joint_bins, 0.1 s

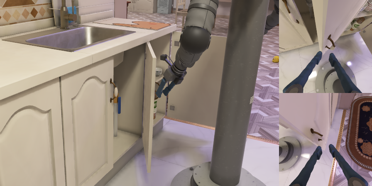R joints -11 46 13 47 116 -71 -80, 323 -638 581, 46 33 -82, 60 -80 0, 27. L joints -15 37 -50 109 -3 -58 74, 297 171 569, 54 -10 -84, -20 -98 0, 27. Camera -572 1369 1124, 60 -71 -36, -76 -65 3

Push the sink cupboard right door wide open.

120 131 133 132 134 124 131 138 144 144 117 126 144 147 107 55
